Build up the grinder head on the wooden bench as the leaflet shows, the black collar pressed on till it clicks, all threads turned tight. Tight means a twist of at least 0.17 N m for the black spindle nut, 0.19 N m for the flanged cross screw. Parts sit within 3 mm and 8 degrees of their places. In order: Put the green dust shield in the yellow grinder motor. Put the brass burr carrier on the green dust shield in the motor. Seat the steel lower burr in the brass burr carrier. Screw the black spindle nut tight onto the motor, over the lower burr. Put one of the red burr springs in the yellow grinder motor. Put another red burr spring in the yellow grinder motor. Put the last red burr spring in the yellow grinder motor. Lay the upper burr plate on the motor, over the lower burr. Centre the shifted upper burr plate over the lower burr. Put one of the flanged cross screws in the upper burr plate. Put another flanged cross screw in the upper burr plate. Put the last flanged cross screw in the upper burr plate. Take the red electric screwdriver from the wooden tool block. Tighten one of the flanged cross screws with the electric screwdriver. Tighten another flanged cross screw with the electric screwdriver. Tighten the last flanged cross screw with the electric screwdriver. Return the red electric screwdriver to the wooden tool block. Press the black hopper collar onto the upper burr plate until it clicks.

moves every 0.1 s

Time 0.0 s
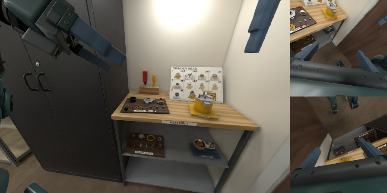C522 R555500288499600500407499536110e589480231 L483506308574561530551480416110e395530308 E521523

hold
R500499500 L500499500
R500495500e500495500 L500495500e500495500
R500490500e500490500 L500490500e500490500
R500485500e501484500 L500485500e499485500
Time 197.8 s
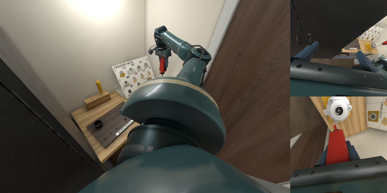C538 R536571428523596517442500582042e553536352 L422500208466561572581480555110e427523121 E427539

R500506500
R500506500
R500506500
R500507500500500499500
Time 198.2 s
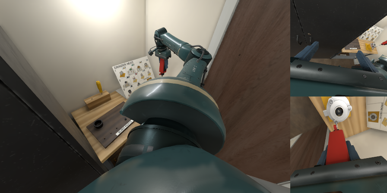C538 R536573428523596517442499582042e553536352 L422500208466560572581480555110e427523122 E427539

R500508501
hold
hold
R501508502
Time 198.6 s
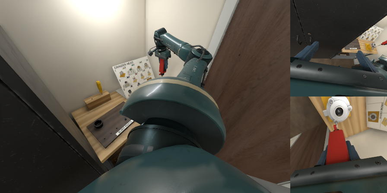C538 R536573428523596518442499582042e554536352 L422500208466560572581480555110e427524122 E427539

hold
hold
R501508502
hold
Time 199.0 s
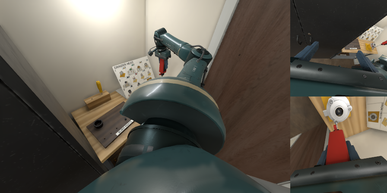C538 R536573428523596518442499582042e553536352 L422500208466560572581480555110e427523122 E427539

R501508502
hold
R501508501
hold
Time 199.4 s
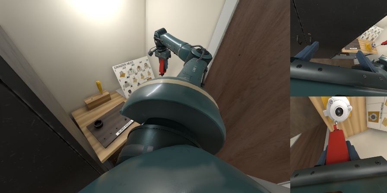C538 R536573428523596518442499582042e553536352 L422500208466560572581480555110e427523122 E427539

R501508502
R501508502
hold
hold
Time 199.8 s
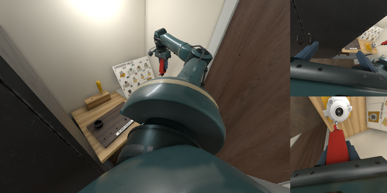C538 R536573428523596518442499582042e553536352 L422500208466560572581480555110e427523122 E427539

R501508502
hold
R501508501
hold
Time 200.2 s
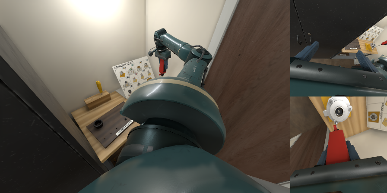C538 R536574428523596518442499582042e554536352 L422500208466560572581480555110e427523122 E427539

R501508502
R501508502
hold
hold
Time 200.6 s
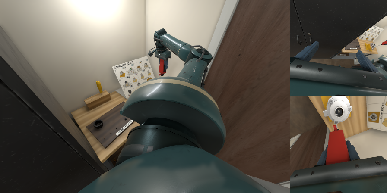C538 R536574428523596518442499582042e554536352 L422500208466560572581480555110e427523122 E427539

R501508501
hold
hold
hold
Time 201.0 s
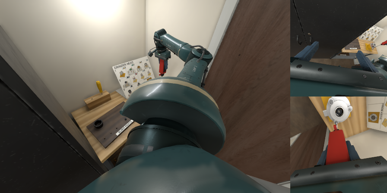C538 R536574428523596518441499581042e554536352 L422500208466560572581480555110e427523122 E427539

hold
R501509501
hold
hold
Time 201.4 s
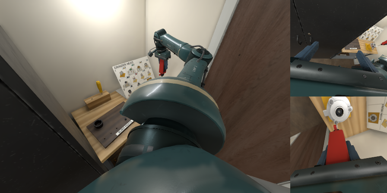C538 R535574428523595518441499580042e554536352 L422500208466560572581480555110e427523122 E427539

hold
R502504502499499500500
R501499502499496500500
R501497502499496500500
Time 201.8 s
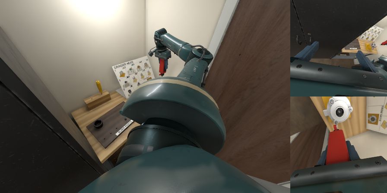C538 R535574428522596518438500578042e554536351 L422500208466561572581480555110e427523121 E427539

R501494500
R501489499
R498486500501499500500
R485486507500495500500
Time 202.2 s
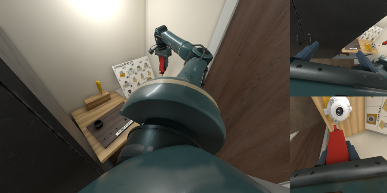C538 R535570429522596519436500577042e553535352 L422500208466561572581480555110e427523121 E427539

R472488513500491500500
R463494516500489500500
R463500516500490500500
R471505513500491500500
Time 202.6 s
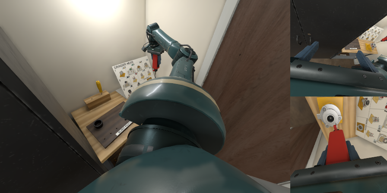C538 R521568435519596521426500567042e542537357 L422500208466561572581480555110e427523121 E427539

R482506508501494500500
R492504504501497500500
hold
hold
hold
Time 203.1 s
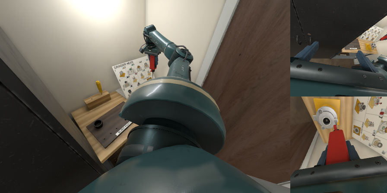C538 R517570437518596523423500564042e538538359 L422500208466561572581480555110e427523121 E427539

R501500499
R501503499
R501505499
R500506500
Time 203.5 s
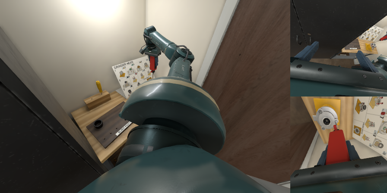C538 R518572437518596523423500564042e539538359 L422500208466561572581480555110e427523121 E427539

R500506500
R499506499
R500507500
hold
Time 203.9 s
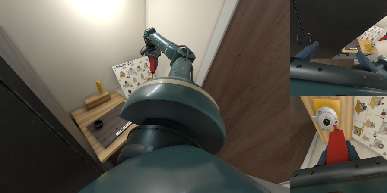C538 R518573437518596523423499564042e540538359 L422500208466560572581480555110e427523122 E427539

R500508501
R500508502
hold
R500508502
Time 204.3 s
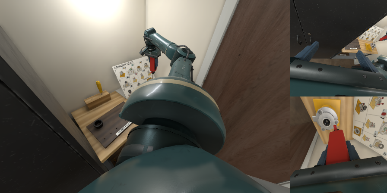C538 R518573437518596523423499564042e540537359 L422500208466560572581480555110e427523122 E427539

hold
hold
hold
R500509502
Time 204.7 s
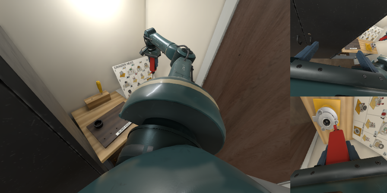C538 R518573437518596523423499564042e540537359 L422500208466560572581480555110e427523122 E427539

hold
hold
R500508502
hold
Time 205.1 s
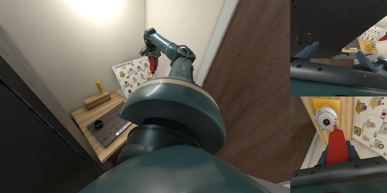C538 R518573437518596523423499564042e541537359 L422500208466560572581480555110e427523122 E427539

R500508502
hold
R500509502
hold
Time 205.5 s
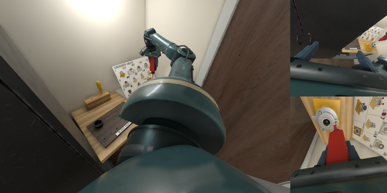C538 R518574437518596523423499564042e541537359 L422500208466560572581480555110e427523122 E427539

hold
R500508502
hold
R500508502
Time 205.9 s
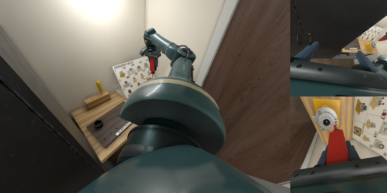C538 R518574437518596523423499564042e541537359 L422500208466560572581480555110e427523122 E427539

hold
R500509502
hold
hold
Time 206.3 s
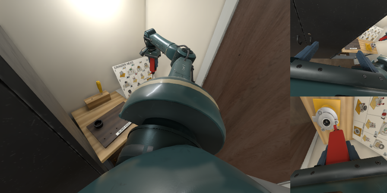C538 R518574437518596523423499564042e541537359 L422500208466560572581480555110e427523122 E427539

R500508502
hold
R500509502
hold
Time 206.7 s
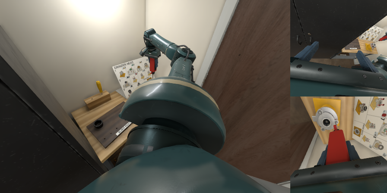C538 R518574437518595523422499563042e541537359 L422500208466560572581480555110e427523122 E427539

hold
R501508502499502500500
hold
hold
R501504502499498500500
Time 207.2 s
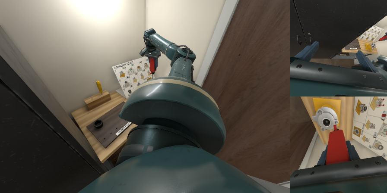C538 R518574437518596523422499562042e541537359 L422500208466560572581480555110e427523122 E427539

R501500502499495500500
R500497501499495500500
R500495500
R500490500
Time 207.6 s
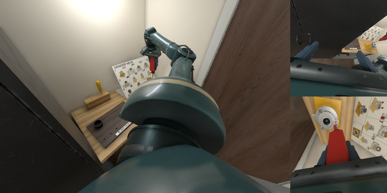C538 R518573437517596523419500558042e541537358 L422500208466561572581480555110e427523121 E427539

R499486499501499500500
R492485498500495500500
R483485495500489500500
R466487491500484500500
